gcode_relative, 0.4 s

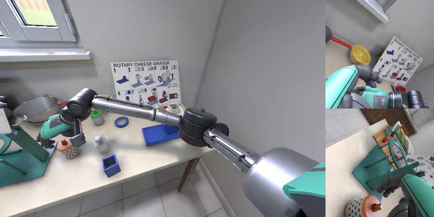R 504 202 102, 31 9 -95, -6 100 8, 77, tips 15 1 125, 24 93 126, 6 93 125, -10 40 66, -22 40 60. L 449 266 307, -8 -97 -21, -96 2 26, 83, tips 15 2 124, 24 -95 126, 6 -95 125, -10 -40 66, -21 -39 60. Base. Camera 159 -30 471, 72 -30 -62, -34 -94 6

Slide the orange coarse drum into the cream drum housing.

T1 G91 G1 X5.0 Y17.9 Z-12.1 A-3.6 B-1.4 C6.0 S76.6
T2 G91 G1 X0.0 Y0.0 Z0.0 A0.0 B0.0 C0.0 S82.4
